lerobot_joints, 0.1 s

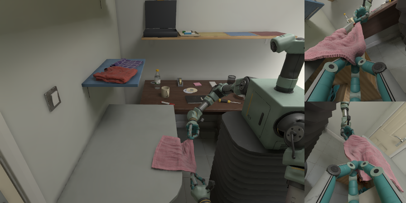R joints 11 64 -55 95 -31 63 112, 333 -210 777, 17 98 -9, 97 -15 19, 0, tips 0 0 145, 1 9 149, -12 0 148. L joints 24 44 -75 92 -19 41 119, 350 39 723, 16 -98 -5, -99 -16 0, 0, tips 0 7 148, 9 -6 149, -6 -3 149. Torso joints 322. Base. Camera 521 699 1543, 7 -88 -48, -100 -7 -2
{"right_j1.pos": 11.5, "right_j2.pos": 64.2, "right_j3.pos": -54.9, "right_j4.pos": 94.8, "right_j5.pos": -30.6, "right_j6.pos": 63.1, "right_j7.pos": 111.9, "right_grip.pos": 0, "right_thumb_x.pos": 0.0, "right_thumb_y.pos": -0.3, "right_thumb_z.pos": 145.3, "right_index_x.pos": 1.4, "right_index_y.pos": 8.9, "right_index_z.pos": 148.8, "right_middle_x.pos": -11.6, "right_middle_y.pos": 0.1, "right_middle_z.pos": 148.5, "left_j1.pos": 23.9, "left_j2.pos": 44.4, "left_j3.pos": -74.9, "left_j4.pos": 92.4, "left_j5.pos": -18.5, "left_j6.pos": 41.2, "left_j7.pos": 119.2, "left_grip.pos": 0, "left_thumb_x.pos": 0.0, "left_thumb_y.pos": 7.2, "left_thumb_z.pos": 148.2, "left_index_x.pos": 8.6, "left_index_y.pos": -6.0, "left_index_z.pos": 148.8, "left_middle_x.pos": -5.6, "left_middle_y.pos": -3.1, "left_middle_z.pos": 148.8, "t1.pos": 321.5, "forward.pos": 0.0, "left.pos": 0.0, "turn_left.pos": 0.0}

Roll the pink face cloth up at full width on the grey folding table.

{"right_j1.pos": 11.1, "right_j2.pos": 64.9, "right_j3.pos": -53.6, "right_j4.pos": 97.0, "right_j5.pos": -31.1, "right_j6.pos": 62.3, "right_j7.pos": 108.4, "right_grip.pos": 21, "right_thumb_x.pos": 0.0, "right_thumb_y.pos": 17.4, "right_thumb_z.pos": 133.1, "right_index_x.pos": -24.4, "right_index_y.pos": -13.7, "right_index_z.pos": 125.3, "right_middle_x.pos": 19.5, "right_middle_y.pos": -10.9, "right_middle_z.pos": 126.8, "left_j1.pos": 25.5, "left_j2.pos": 48.9, "left_j3.pos": -76.0, "left_j4.pos": 100.0, "left_j5.pos": -17.7, "left_j6.pos": 37.4, "left_j7.pos": 122.7, "left_grip.pos": 13, "left_thumb_x.pos": 0.0, "left_thumb_y.pos": -12.3, "left_thumb_z.pos": 136.7, "left_index_x.pos": -16.6, "left_index_y.pos": 9.4, "left_index_z.pos": 131.2, "left_middle_x.pos": 18.0, "left_middle_y.pos": 10.6, "left_middle_z.pos": 131.1, "t1.pos": 321.5, "forward.pos": 0.0, "left.pos": 0.1, "turn_left.pos": 0.0}
